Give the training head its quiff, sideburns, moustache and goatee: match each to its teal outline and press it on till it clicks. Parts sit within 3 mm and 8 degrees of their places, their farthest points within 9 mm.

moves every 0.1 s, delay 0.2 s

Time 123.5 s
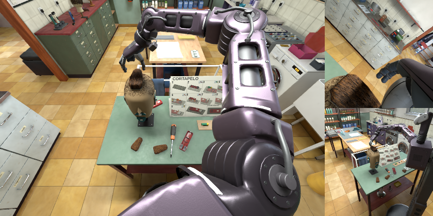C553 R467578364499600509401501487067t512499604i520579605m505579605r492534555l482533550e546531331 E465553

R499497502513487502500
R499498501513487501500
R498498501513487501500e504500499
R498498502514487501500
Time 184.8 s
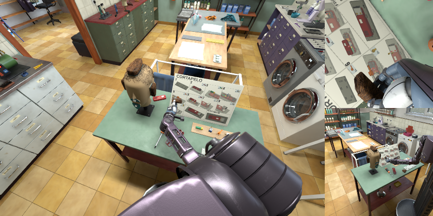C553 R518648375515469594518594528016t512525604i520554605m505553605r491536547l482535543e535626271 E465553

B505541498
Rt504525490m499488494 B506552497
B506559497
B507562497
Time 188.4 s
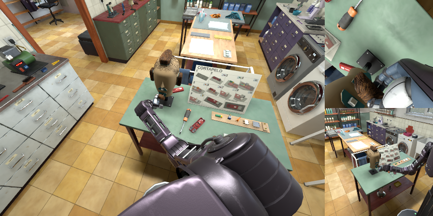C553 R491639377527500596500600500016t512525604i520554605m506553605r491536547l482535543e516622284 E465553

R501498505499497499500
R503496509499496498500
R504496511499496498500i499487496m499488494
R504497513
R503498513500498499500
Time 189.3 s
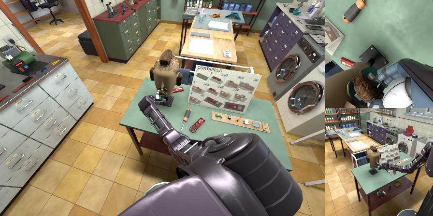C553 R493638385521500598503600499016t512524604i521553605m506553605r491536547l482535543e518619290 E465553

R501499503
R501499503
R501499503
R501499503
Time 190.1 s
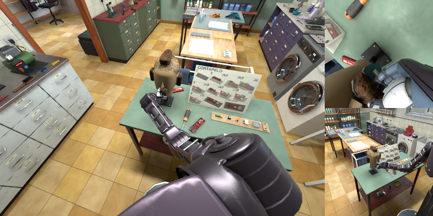C553 R494638388521501598503600499016t513524604i521553605m506553605r491536547l482535543e518618292 E465553

R500500499
hold
hold
R501499500t505534483i496482493m498484492
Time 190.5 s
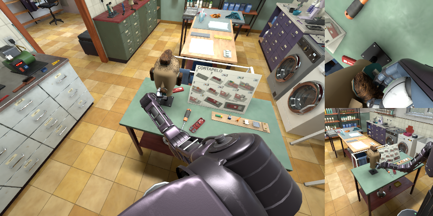C553 R494638388521500598503600499016t513524604i521553605m506553605r491536547l482535543e518618292 E465553

R501499502t506535481i496481492m498483491
R501500502t506537480i496479491m499481490
R501500503m500481491
R501500505
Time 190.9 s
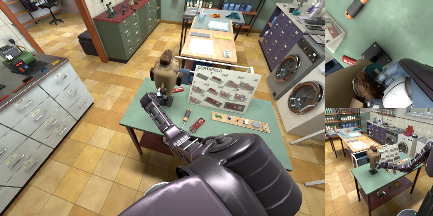C553 R494638389521500598503600499016t512525604i520553605m502552605r491536547l482535543e518618293 E465553

R502500508m504484493
R503500511m501483492
R505500512
R506500512m496482491
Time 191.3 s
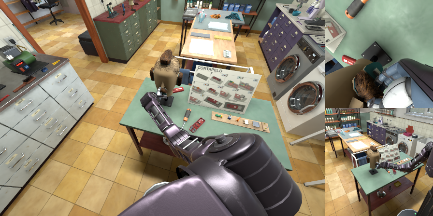C553 R494638391521501598503600499015t513525604i519552605m508552605r491536547l482535543e518617295 E465553

R506500513
hold
hold
hold
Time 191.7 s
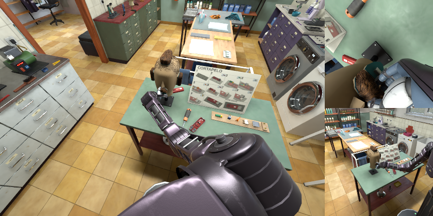C553 R495638392521501598503600499015t511525604i519552605m502551605r491536547l482535543e518617297 E465553

hold
R503500505
R502499501
R501500498
R500500496
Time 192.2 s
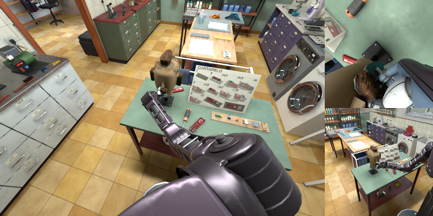C553 R495638392521501598503600499015t511525604i519552605m502551605r491536547l482535543e518617295 E465553

hold
R500499497
hold
hold
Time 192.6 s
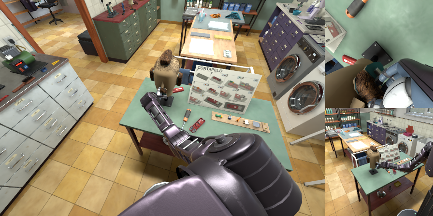C553 R494638390521501598503600499015t511524604i519552605m502551605r491536547l482535543e518618293 E465553

Rt503521493i499490497m502491496
R500499498t499500500i500499500m500499500
Rt500498500i500502500m499502500
Rt500496500i500504500m499504500
R500499499t501494500i500508500m500508500r500500501l500500501
Rt502495500i501508500m502508500r500500503l501499504
Rt502498500i501504500m502505500r500498505l500499503
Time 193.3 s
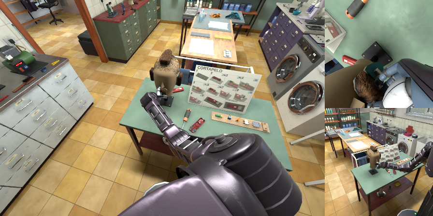C553 R494638390521501598503600499024t511520604i519557605m501555605r491536547l481535543e517618293 E465553

Ri501500500m503502500r500499503l501499505
Rr501498504
R499499498t500501500m502500500r500499504l501499503
Rr500499503l500499502
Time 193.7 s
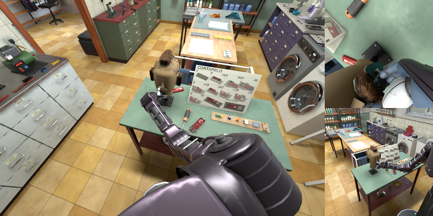C553 R494638390521501598503600499030t512517604i520560605m504560605r491535552l482533548e517618293 E465553

R499499498r500500502l500500501
Rl500500501
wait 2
R499499498
R498499496
R497499491
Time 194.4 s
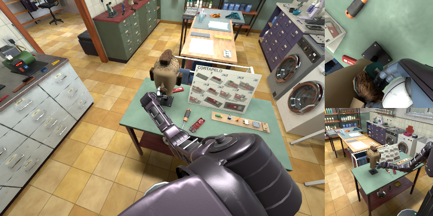C553 R494638389521501598503600499030t512518604i520560605m505560605r492534555l482533550e517618293 E465553

R496499487e504504493
R495500480
R494500477
R498502478501495497500
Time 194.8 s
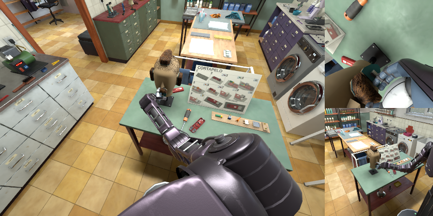C553 R493638385521501598503600499030t512518604i520560605m505560605r492534555l482533550e518619290 E465553

R504505483502490493500t500494500i500506500m500506500
R514511486503486490500t500482500i500518500m500518500
R521516486503485488500t500479500i500521500m500521500
R526519486503485487500
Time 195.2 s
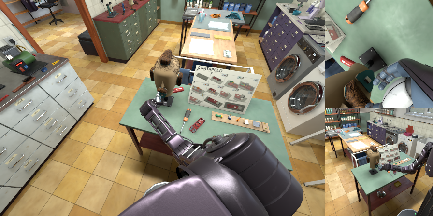C553 R494640378510497599511599502041t512513605i520566606m505566605r492534555l482533550e526623283 E465553

R528519487503485487500
R529520488503485487500e548496489
R530521488503485487500
R531521489503486486500
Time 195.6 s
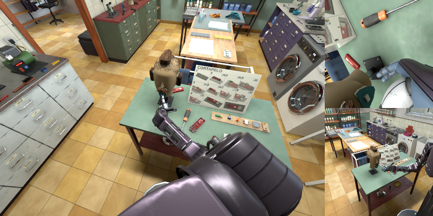C553 R505648373488493599528596510073t512497604i520582606m505582605r492534555l482533550e544623278 E465553

R532520489503486486500
R531519489503486485500
R530518489503486485500
R530518489502487485500
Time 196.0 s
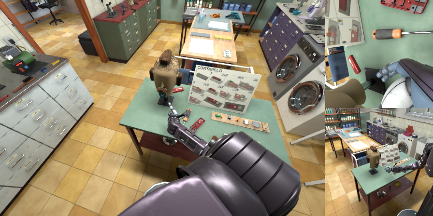C553 R517656369466493594543588521073t512496604i520582606m505582605r492534555l482533550e559619274 E465553

R530517489502488485500
R529515490502488485500
R528514490502487485500
R527513489502487484500
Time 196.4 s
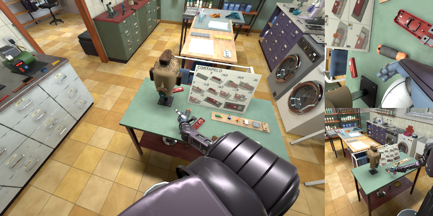C553 R528663364449499586555576533073t512496604i520582606m505582605r492534555l482533550e569615271 E465553

R527512489502488484500
R526511489501488484500
R526510489501488484500e514489497
R525508489501488484500e514489499
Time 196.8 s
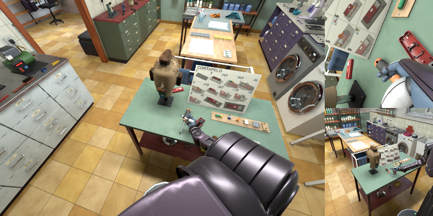C553 R539669360436510576564562546073t512496604i520582606m505582605r492534555l482533550e576611269 E465553

R522507490501489486500e512490500
R513504494501493491500
R504501498501497496500
R499500500
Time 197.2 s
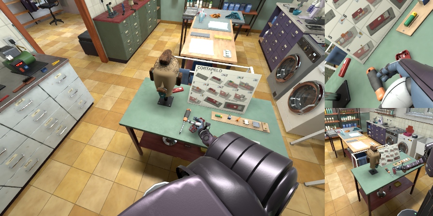C553 R548672356428522566567549556073t512496604i520582606m505582605r492534555l482533550e580607268 E465553

hold
hold
R508502495500496494500
R517504491500491487500
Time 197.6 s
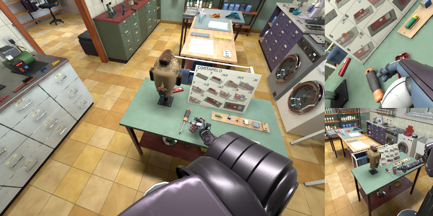C553 R548673356428522566567548557073t512496604i520582606m505582605r492534555l482533550e580607268 E465553

R521504489501488484500
R521504489501488484500
R520503489500488484500
R518503489500488484500
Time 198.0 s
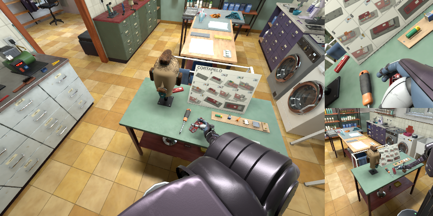C553 R556675351425536555566534567073t512496604i520582606m505582605r492534555l482533550e585601271 E465553

R517502489500488484500
R517502489500488483500
R516501489500488483500
R516501489500488484500
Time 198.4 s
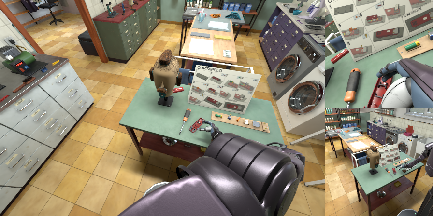C553 R564677347427553543560520578073t512496604i520582606m505582605r492534555l482533550e590596273 E465553

R515500489499488484500
R514500490499488484500
R513500490499489484500
R513500490499489484500
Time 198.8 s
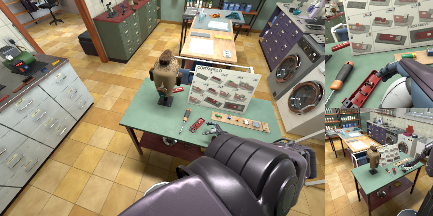C553 R571678342435569531549508587073t512496604i520582606m505582605r492534555l482533550e593590274 E465553

R511499490499488484500
R511500490499488484500
R510500490499488484500
R510501490498488484500
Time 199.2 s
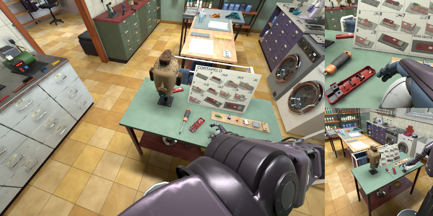C553 R577678338448583520534499594073t512496604i520582606m505582605r492534555l482533550e595586273 E465553

R509501491498488483500
R508501491498488484500
R507502491498488484500
R506503492498488484500
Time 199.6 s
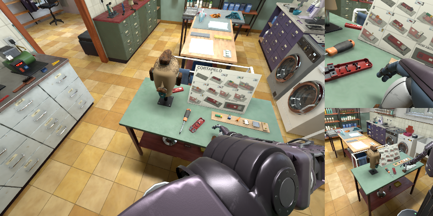C553 R582679334466593510517495598073t512496604i520582606m505582605r492534555l482533550e597585269 E465553

R504504493497488484500
R503505494497488485500
R502507496497489486500
R500507498498491488500e491515490
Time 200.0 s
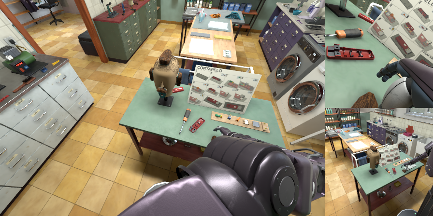C553 R586681330486599503499497600073t512496604i520582606m505582605r492534555l482533550e596588263 E465553

R499506499499494491500e492513493
R498504500499496494500e495508497
R498502500e498504501
Re499501501
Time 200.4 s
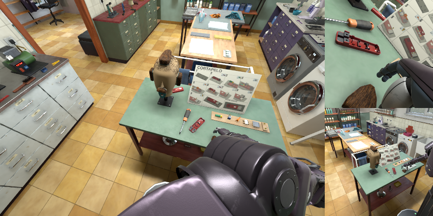C553 R587684330499600500489500599073t512496604i520582606m505582605r492534555l482533550e593593260 E465553

hold
R499500500500500500500
hold
hold
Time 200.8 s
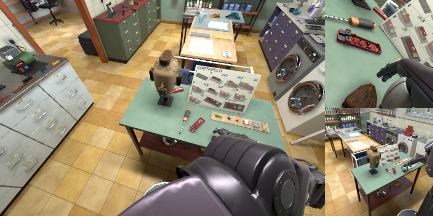C553 R587685330500600500488500599073t512496604i520582606m505582605r492534555l482533550e593594259 E465553

R498503501
R497508501t500505500i500496500m500495500
R497512500t500507501i500497500m500497500
R497513500t500504500i500497500m500496500
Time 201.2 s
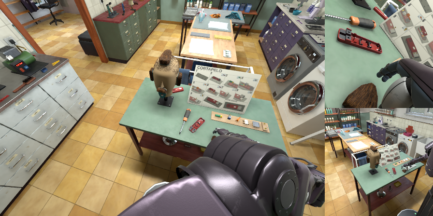C553 R587686330500600500488500599072t512497604i520581606m505581605r492534555l482533550e592595261 E465553

R497511500t500509501i500496501m500496500r500500499l500500499
R498508500t500499500i500501500m500499500r499500500l501500500
R499505500t501509500i500495500m500495500r500500499l500500499
R499503500t500496499i500501499m500501500r500500501l500500501
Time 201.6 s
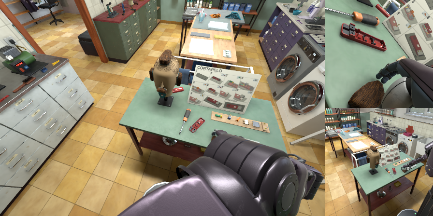C553 R586691330500600500488500599059t512505605i520577606m505576605r492534555l482533550e591596264 E465553

hold
hold
Ri500501500
Rt500505500i500494500m500495500
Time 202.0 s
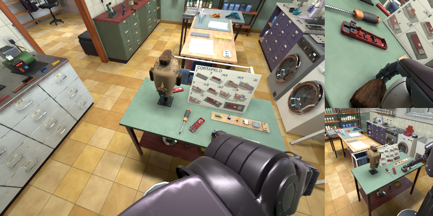C553 R586692330500600500488500599063t512502604i520578605m505577605r492534556l482533551e590596265 E465553

Ri500494500
Rm500495500
Rt500505500i500495500m500495500
Rt500505500i500495500m500495500
Rt500499500i500499500m500495500
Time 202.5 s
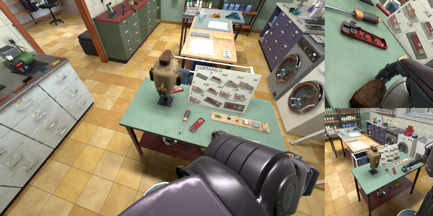C553 R586692330500600500488500599052t512507604i520571605m505571605r492534556l482533551e590596265 E465553

Rt500506500i500498500m500498499r500500499l500500499
Rt501518499i499493500m500494499r500500498l501500498
Rt502529496i499488499m500490498r500500497
Rt502528495i498486499m500488498l501500498
R498497500t502527494i498483498m500487497r500500498l501500498
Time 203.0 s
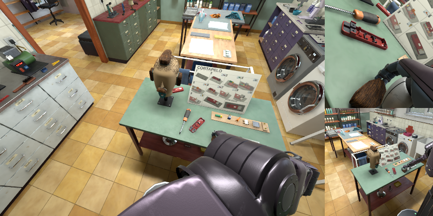C553 R586692330500600500488500599048t512509605i520571605m505569605r492534554l482533549e590596265 E465553

R498493500t503527494i498482498r500500498
R498486500r500500498l500500498
R498479499r500500498l500500498
R498477499
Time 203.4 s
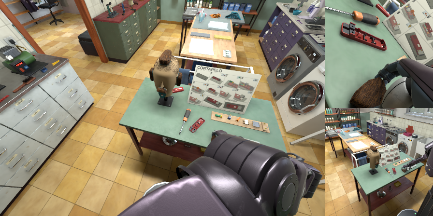C553 R586689330500600500488500599047t512510605i521571605m505567605r492534552l483533547e591596263 E465553

R498482500r500500498l500500498
R499489500
hold
Rr500501498l500501499
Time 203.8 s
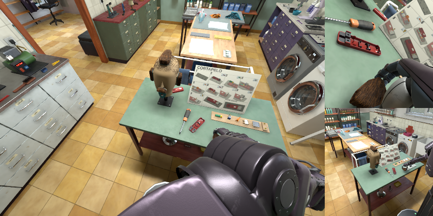C553 R586682330500600500488500599046t512510605i521571605m505567605r492533550l482533545e593593258 E465553

hold
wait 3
R497500501r499501499l500501499
hold
hold
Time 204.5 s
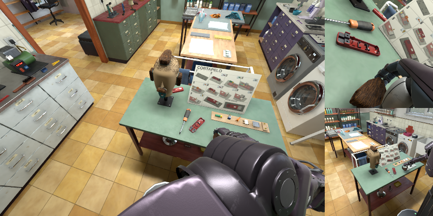C553 R586682330500600500488500599046t512510605i521571605m505567605r492534548l482534544e593593258 E465553

hold
R499498500501502503500
R498496501502505506500
R497495501502508509500i497481497m501489498r500501500
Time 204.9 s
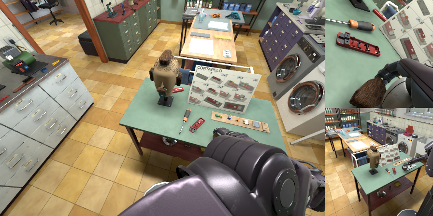C553 R586682330499600500489500599046t512510605i521571605m505567605r491535547l482535543e593593258 E465553

R494494502503510512500
R492494503503512514500
R490494504503513515500
R487495504503513515500
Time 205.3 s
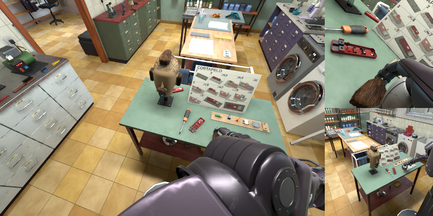C553 R585680331485599504501496600047t512510605i521571605m505567605r491536547l482535543e595591259 E465553

R486496505503512515500
R484496506503512516500
R483496507503512516500
R482496507503512515500
